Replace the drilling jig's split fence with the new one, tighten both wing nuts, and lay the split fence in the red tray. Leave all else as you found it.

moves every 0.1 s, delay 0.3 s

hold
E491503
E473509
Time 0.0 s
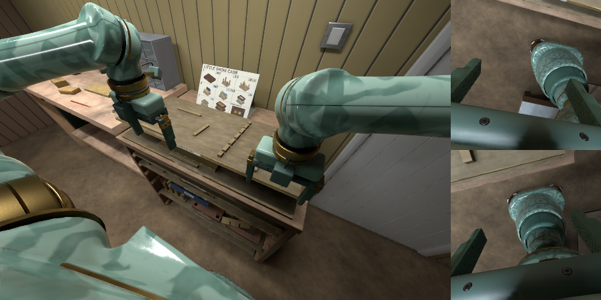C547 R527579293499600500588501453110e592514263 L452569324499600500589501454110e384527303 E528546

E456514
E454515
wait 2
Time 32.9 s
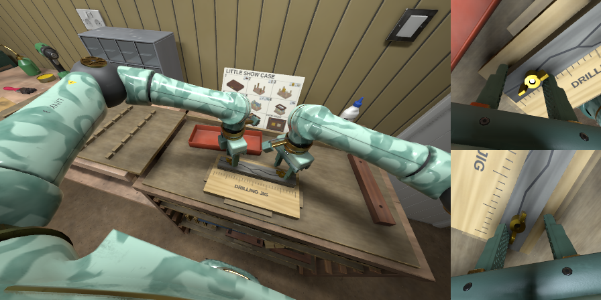C550 R550611323499600500465500594046e603557272 L507612335500600500532500405046e438537325 E517550

R473499498501504500500 L472500500500504500500
R477499485501505500500 L477500485500504500500
R486499476501505500500 L486499476501504500500
R502499475500504500500 L502499475500504500500
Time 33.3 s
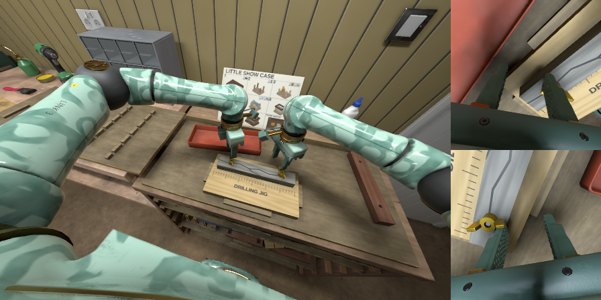C550 R543611327499600500471500596046e595557277 L500612340500600500527500404046e432538324 E517550

R517499478500504500500 L516499478500504501500
R526499489500504501500 L526499487499504501500
R529500501499504501500 L529499499500504500500
R523500515499504500500 L524499514500504499500
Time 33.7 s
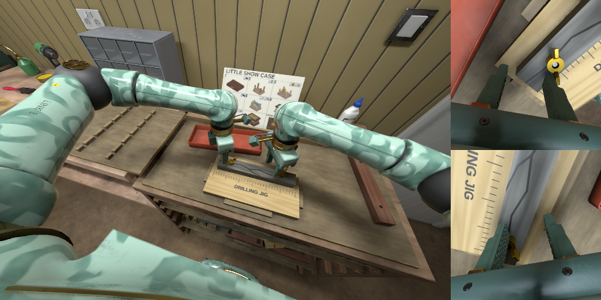C550 R542611319500600500477500597046e601557274 L499612333501600500522500402046e430538323 E517550

R514500524500504499500 L515499524500504499500
R497499525500504499500 L498499525500504500500
R484499520500504499500 L484499521500504500500
R475499510501505500500 L475500511501504500500
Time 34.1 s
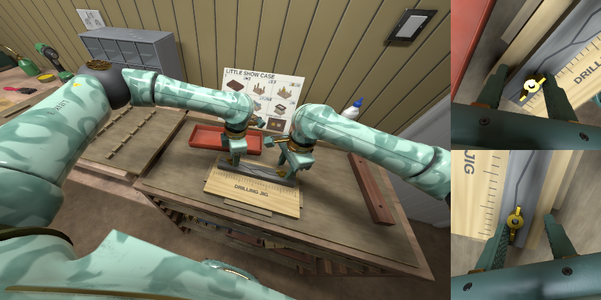C550 R552611323499600500484500599047e603556272 L509611336500600500515500401046e439539325 E517550

R472499498501505500500 L471500500501504500500
R478498484501504500500 L478499485500504500500
R489499474500504500500 L489499475500505500500e486494498
R507499475500504501500 L506499474500505500500
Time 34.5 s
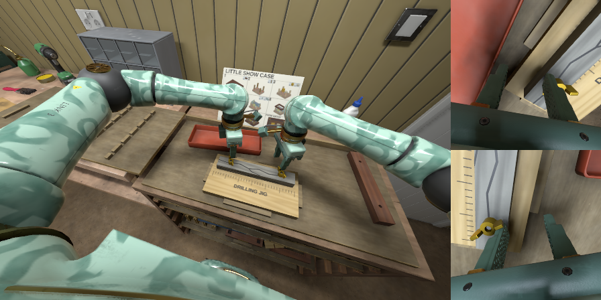C550 R545611328499600500490500599046e595556277 L502611341500600500510500401046e432540324 E517550

R521500481500504501500 L520499480500504500500
R528500491500505500500 L528499490500504501500
R529500501499505500500 L529499501500504500500
R522499515499504500500 L523499514499504500500
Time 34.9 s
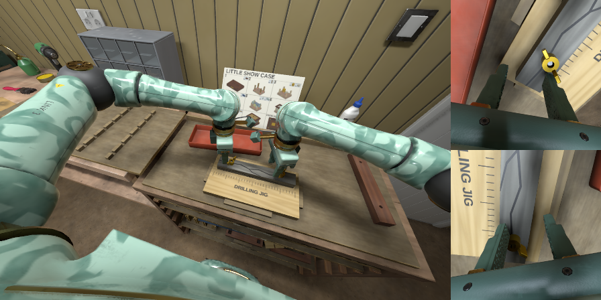C550 R544610320499600501495499600046e602555273 L500611332501600500503500400046e432538324 E517550

R511499525500504500500 L511500525499504500500
R493499525500504499500 L494500525500504499500
R480499518500504499500 L480499518501504499500
R472499507501504500500 L472499508501504500500
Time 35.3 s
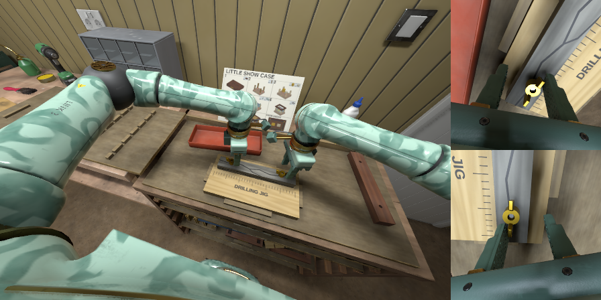C550 R553611322498600500502500600047e604555272 L510611335499600499497499400046e441540325 E517550

R472499498501504500500 L472499499501504500500
R482499496 L481500497
R493499498 L493499498
hold
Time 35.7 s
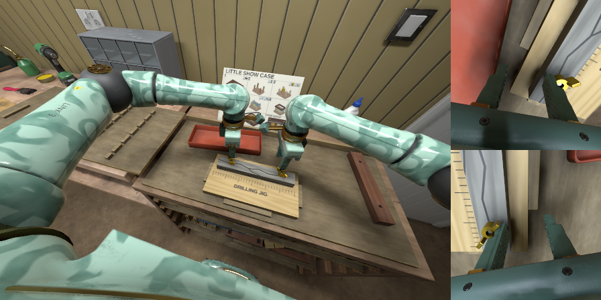C550 R545610328499600500508500600046e596554277 L502611341500600500491500400046e432540324 E517550

hold
hold
hold
R499499486500502500500 L498500486500502500500
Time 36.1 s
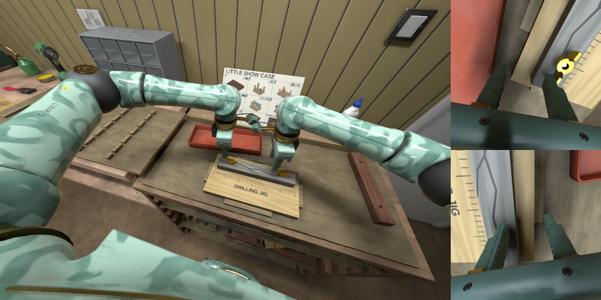C550 R542610327499600500509500600046e595554278 L499611340500600500490500401046e430540324 E517550

R500499473500504500500e515502490 L499500473500504500500
R511499473500504500500 L510499473500504500500
R522499483500504500500 L522499482500504500500
R529500495500505500500 L530499494499504500500
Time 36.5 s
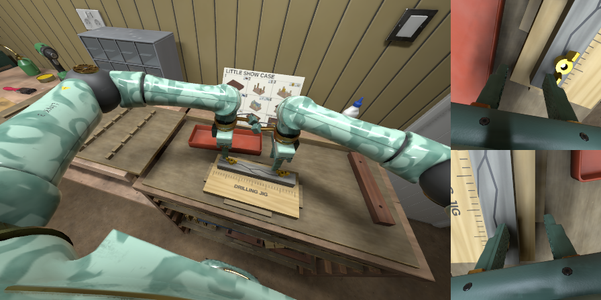C550 R542610322499600500512500599046e598554275 L499611335500600500487500401046e429540323 E517550

R529500505499505500500 L529499504499504500500
R519500517499504500500 L518499517500504500500
R506499525500504500500 L505499526501504500500
R490499522500504500500 L490500523500504499500
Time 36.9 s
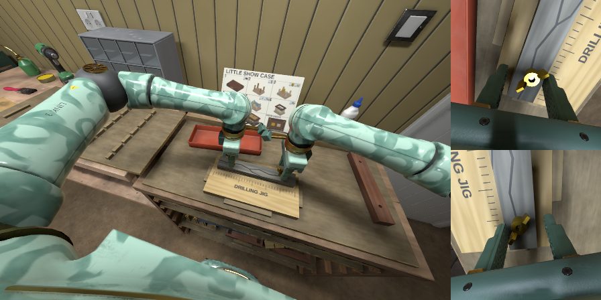C550 R551610319499600501518499598046e606554270 L508611332500600500482500402046e439540325 E517550

R478499514500504500500 L479500514500504499500
R472499503501504499500 L473499502501504500500
R473499495501504499500 L473498495501504500500
R477499496 L477499497
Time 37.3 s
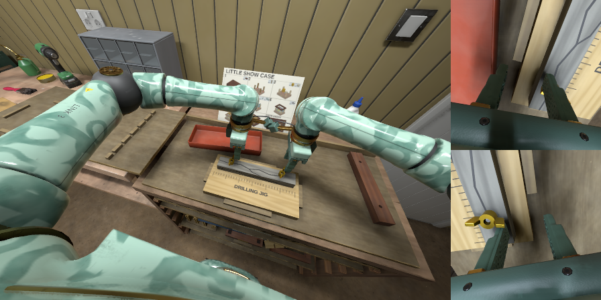C550 R552610327499600500524501597046e600554275 L509611340500600499476499403046e438542324 E517550

R481499498 L482500499
R487500488 L487500488
R495500475 L494499475
R514499473 L513499472
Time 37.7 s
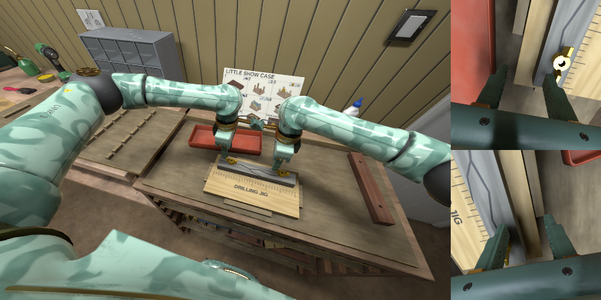C550 R541610327500600500528500596046e594553279 L498611340500600500472500404046e428541323 E517550

R529499478 L529499478
R524500488 L524500488
R510500496 L509500496
L499500499
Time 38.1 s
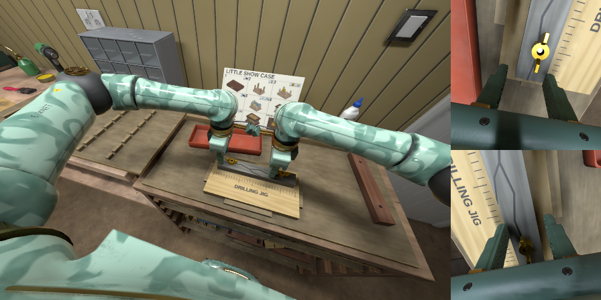C550 R543610319500600501528499596046e603553274 L500611331501600501472501404046e432541324 E517550

hold
R500500499500500500460 L500499499500501500460
R501500499500500500460 L500499499500501500460
R499499499500500500463 L499500499500500500475
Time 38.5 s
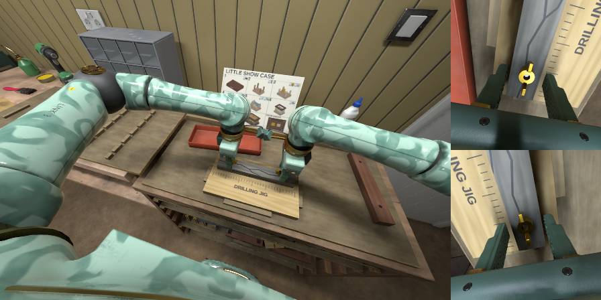C550 R547610316500600500528500596046e605552272 L504611329500600500472500404046e434541324 E517550

R499499499
L499499499
R499498499 L499498499
R499497499 L499497499
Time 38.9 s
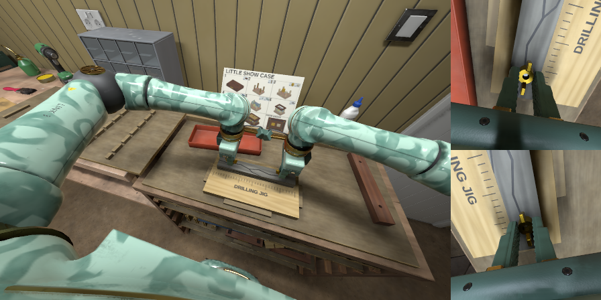C550 R547610316500600500528500596018e604552272 L504611329500600500472500404018e433541324 E517550

R499497499
hold
hold
R499494499 L499494499
R499489498 L498490498
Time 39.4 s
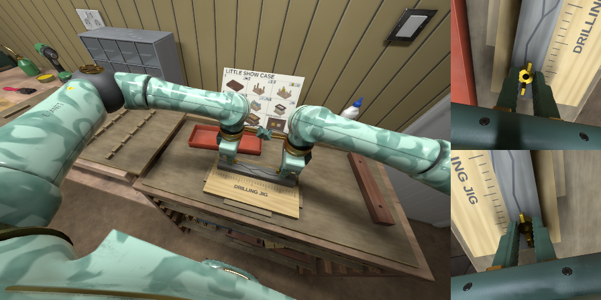C550 R547610316500600500528500596018e604552272 L504610329500600500472500404018e433540324 E517550

R497489492 L497489492
R495492485 L495492485
R494495478 L493495478
R492498473 L492498473
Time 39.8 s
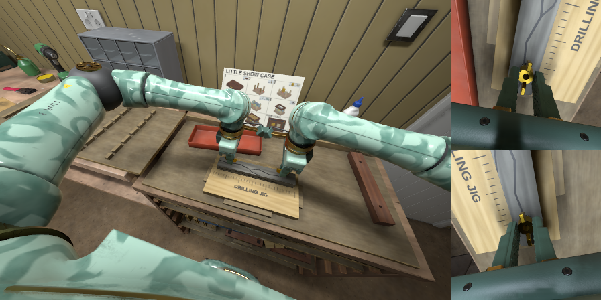C550 R547606315500600501528500596018e605550272 L503607328500600500472500404018e432538324 E517550

R491501469e506503495 L491500469
R491503469 L491503469
R494512479 L493512479
R497520490 L497521490
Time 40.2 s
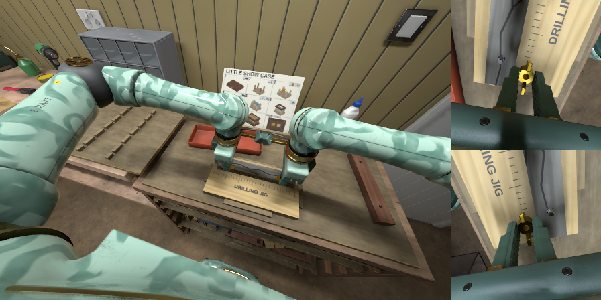C550 R543605304500600501528499596018e608549270 L500606317501600501472501404018e429536324 E517550

R499523497 L499523497
R500520500 L500520499
R500515499 L500515499500500500500
R499510499500500501514 L500510500500500500514
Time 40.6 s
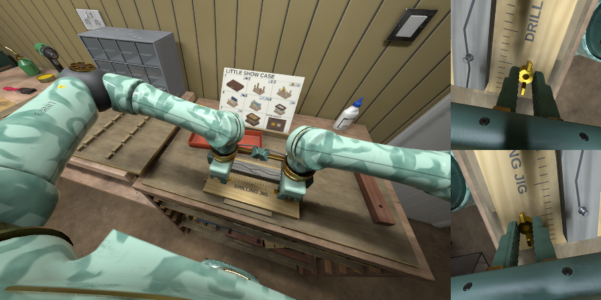C550 R542612298500600500528500596018e608554269 L498613311500600500472500404018e429541323 E517550

R500505500 L500505500
hold
R500500499
hold
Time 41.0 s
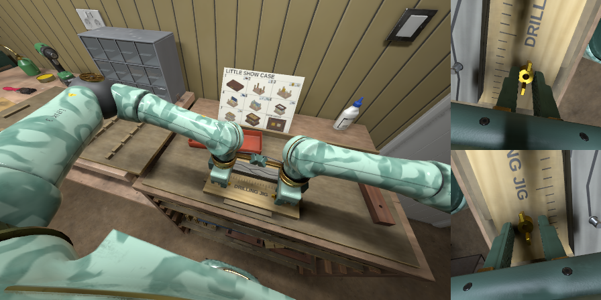C550 R542617298499600500528500596032e608557268 L498618311500600500472500404032e430544323 E517550

hold
hold
R500490500 L500488500
R501479500 L501477500
R505471500501502499500 L507473504
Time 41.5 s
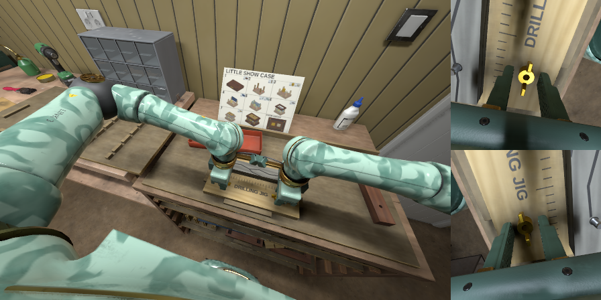C550 R542618298499600500528500596032e608557268 L498618311500600500472500404032e430544323 E517550

R511471500500504499500 L516476509500500500533
R524480501500510500500 L528485517
R536490502500516500540 L536495523
R541497501500519500500 L538502524
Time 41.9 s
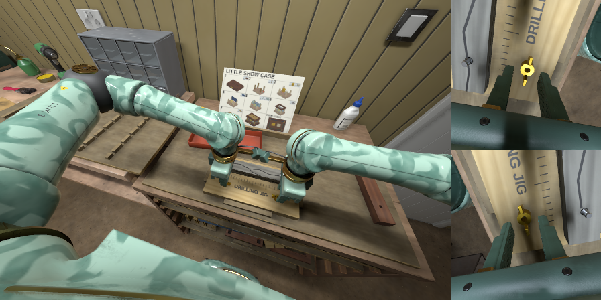C550 R544607298500600501531500595032e610549268 L502609313500600500472500404038e432537324 E517550

R542499501500520500500e522499472 L533505521
R542500501500520500500 L521514513
R542500502500520500500 L509522505
R541500502500519500500 L502523502
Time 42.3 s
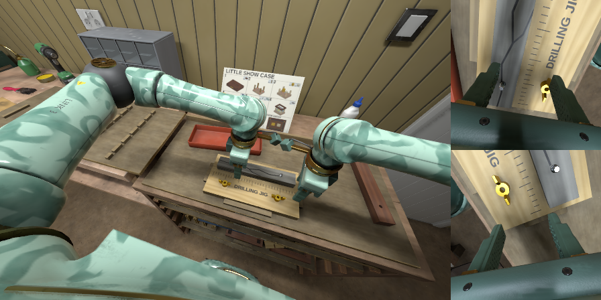C550 R560605299499600501555500584072e620546257 L516608323500600500472499404065e445538324 E517550

R542499502500519499500 L500518501500500500460
R542499501500519499500 L500510499500500500460
R542500501500520500500 L500503499501500499460
R542500501500520500500 L500500499501500499460
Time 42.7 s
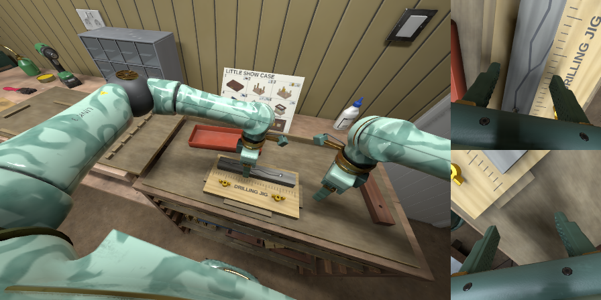C550 R576605300499600501574500567072e627545246 L519616325500600500472500404065e449545324 E517550

R542500501500519499500 L500500499500500500490
R541501502500519499500 L500498499499500500490
R541503502500520500500 L499495500500500500490
R540508501500520500500 L500490500
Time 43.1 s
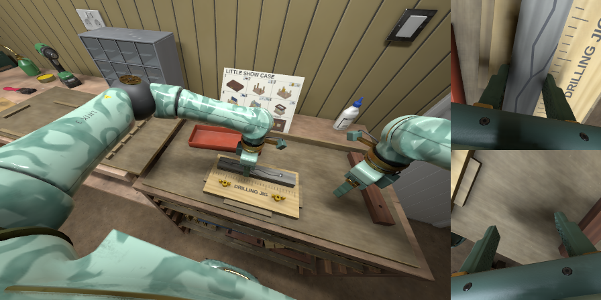C550 R595605301499600501590500543072e631544237 L519618325500600500472500404042e449545324 E517550

R537513500500519499500 L500485499
R532514501500519499500 L500482499
R527513501500519499500 L499480500
R521511500501519499500 L500481500
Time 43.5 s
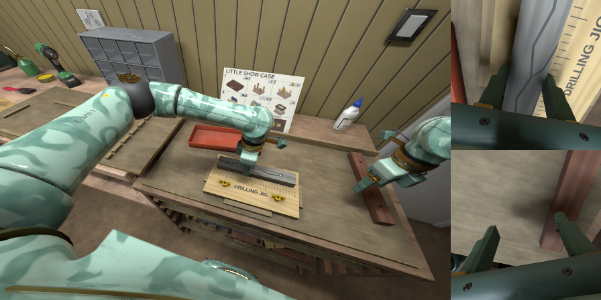C550 R612608302499600501599501515072e632545232 L519615324500600500472500404042e449543324 E517550

R515508500501518499500 L500483499
R508504500500512500500 L500489499
hold
hold
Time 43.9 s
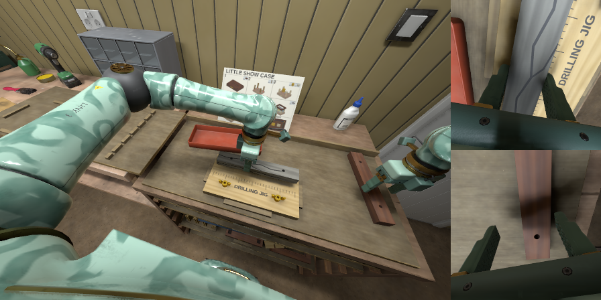C550 R623613302500600501599500483072e632546231 L519607324500600500472500404042e448538324 E517550

hold
hold
hold
R501507499500500500493 L494499509500499499500
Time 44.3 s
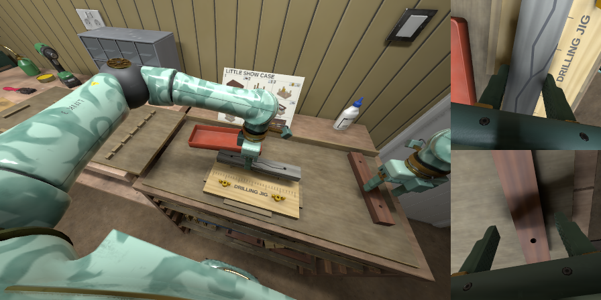C550 R624614302500600500598500480072e632546231 L519606324500600500472500404042e448537324 E517550

R502514499 L488499520500498499500
R501517499500499500500 L482499532500497499500
R501515499 L478499539500497500500
R500513499 L475498543500497500500
R500510499501500500460 L474498546500497500500
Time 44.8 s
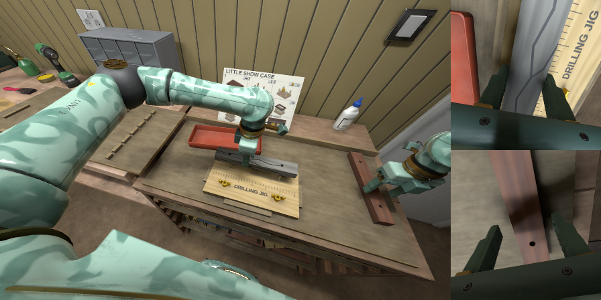C550 R625618302500600500598500480065e632548232 L516606330500600500474500404042e443538324 E517550

R500505500501500500460 L474499547501497500500
R500502500500500500460 L474499547501497500500
R500502499500500499490 L476501544501497499500
R500502499500500499490 L479504538501497499500
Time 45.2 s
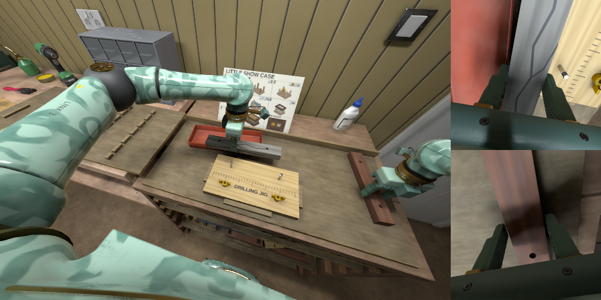C550 R625623302500600501598500480043e632550232 L505606349500600499478499402042e438540324 E517550

R500502499500500500490 L486510526501496500500
R500501499 L493514514
R501497499 L498510505
R501491500 L500503501500499500500
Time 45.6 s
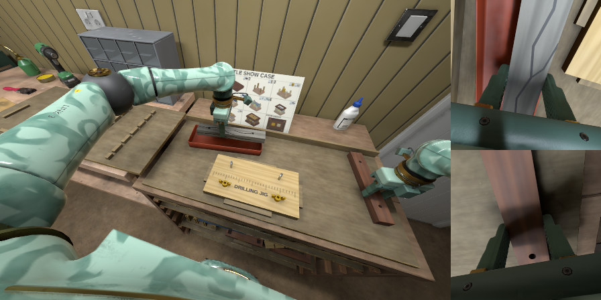C550 R625623302500600501598500481043e632550232 L495608367501600500483500402042e437543324 E517550

R500483500
R499477500
R499473499
R500471500
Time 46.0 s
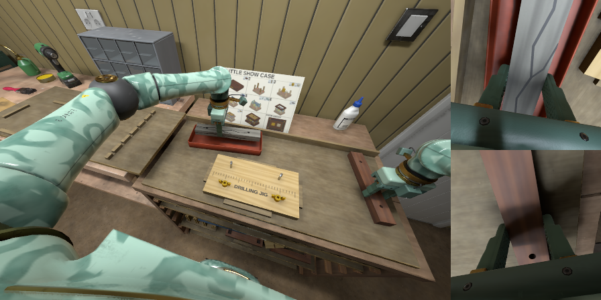C550 R625619302500600500598500480043e632549232 L494612369500600500485500401042e438545324 E517550

R500473500
R500477500
R500486499
hold
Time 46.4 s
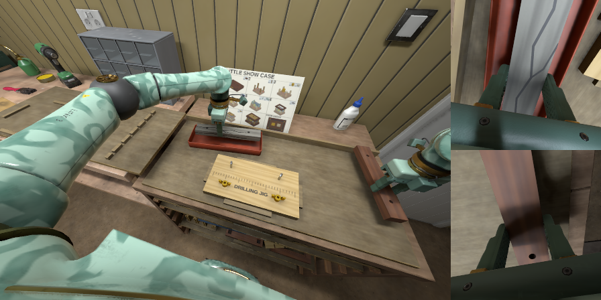C550 R625610302500600500598500481043e633545230 L494612369500600500485500401042e438545324 E517550

hold
hold
R491499502501493500500 L498505498500501499500
R481499505501485500500 L498512497
